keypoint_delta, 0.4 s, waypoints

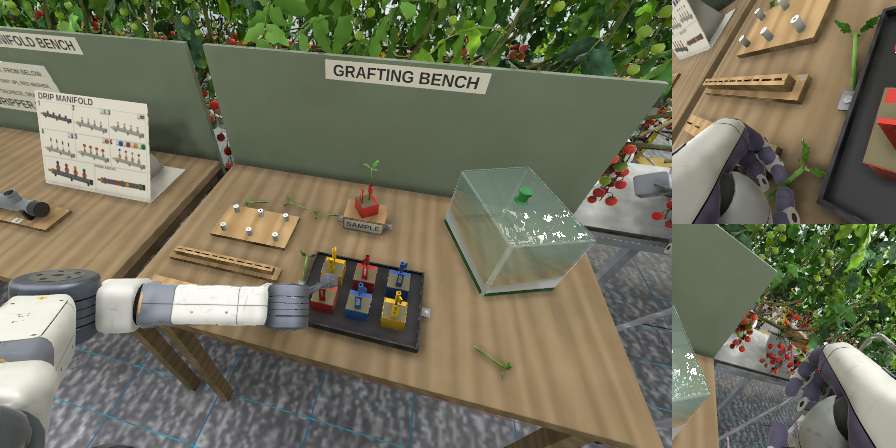R 491 320 306, 27 92 29, 63 -40 67, 16, tips 17 25 107, 17 69 108, 6 43 74, -10 40 66, -22 39 60. L -142 655 352, -6 100 -4, 60 0 -80, 0, tips 17 -36 106, 19 -53 107, 6 -44 69, -10 -41 61, -22 -40 56. Base. Head 15 45. Camera 664, 0 71 71, 100 0 0

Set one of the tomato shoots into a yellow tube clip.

R500500500497502497503498503t500500500i500500500m500500500r500500500l500500500 L500478501t500498499i500501500m500500500r500500500l501500499 B500500500
